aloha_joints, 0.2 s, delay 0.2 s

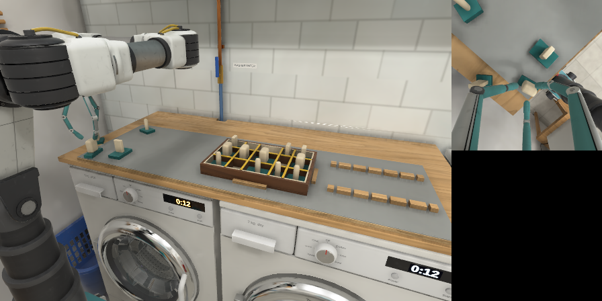R joints 94 11 -88 109 -89 91 84, 340 102 85, 1 0 -100, -97 -24 -1, 44, tips 0 -28 199, 25 14 199, -25 14 199. Torso joints 340. Base. Camera -274 -678 427, 83 36 -43, 39 -92 -2
[1.640, 0.192, -1.544, 1.901, -1.548, 1.596, 1.469, 0.25, 0.000, -0.028, 0.199, 0.025, 0.014, 0.199, -0.025, 0.014, 0.199, 0.340, 0.000, 0.000, 0.000]

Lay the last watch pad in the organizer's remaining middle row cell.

[1.611, 0.195, -1.573, 1.903, -1.587, 1.572, 1.467, 0.18, 0.000, -0.022, 0.199, 0.019, 0.011, 0.199, -0.019, 0.011, 0.199, 0.340, 0.000, 0.000, 0.000]
